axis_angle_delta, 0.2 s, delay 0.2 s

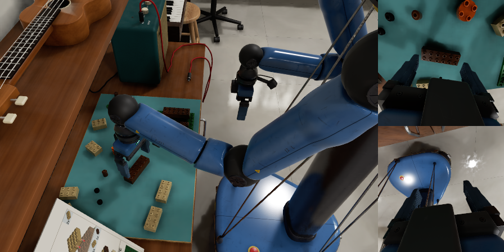R 191 -216 741, 0 0 -100, 0 -100 0, 94. L 524 70 767, 0 0 -100, -41 -91 0, 93. Base. Camera 331 558 1510, 4 -65 -76, -100 -8 1

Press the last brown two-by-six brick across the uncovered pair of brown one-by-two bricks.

right position: 0.0 0.0 0.0
left position: 0.1 0.2 -1.2; rotation: 0.89 -0.44 0.10 0.4
base: 0.0 0.0 0.0
